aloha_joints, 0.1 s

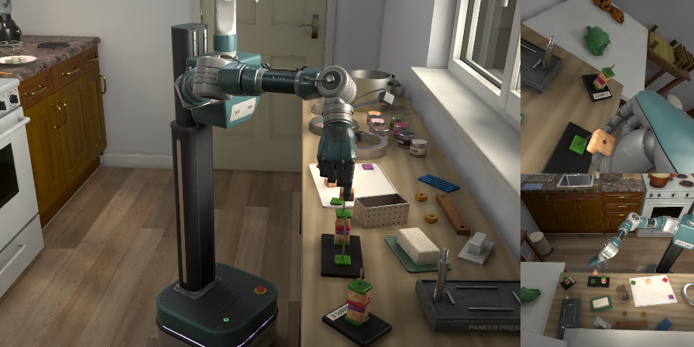R joints 116 41 -119 51 79 -76 74, 704 -446 1026, 9 5 -100, 44 -90 -1, 14, tips 15 26 125, 15 65 125, 6 45 63, -10 43 56, -22 41 51. Torso joints 587. Base. Camera 1142 -1424 1500, -51 77 -38, 83 56 1
[2.023, 0.717, -2.084, 0.886, 1.376, -1.330, 1.296, 0.14, 0.015, 0.026, 0.125, 0.015, 0.065, 0.125, 0.006, 0.045, 0.063, -0.010, 0.043, 0.056, -0.022, 0.041, 0.051, 0.587, 0.000, 0.000, 0.000]

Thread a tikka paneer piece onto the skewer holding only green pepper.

[1.987, 0.683, -2.100, 0.754, 1.419, -1.264, 1.187, 0.01, 0.016, 0.038, 0.122, 0.017, 0.054, 0.122, 0.006, 0.045, 0.063, -0.010, 0.042, 0.056, -0.021, 0.041, 0.052, 0.587, 0.000, 0.000, 0.000]
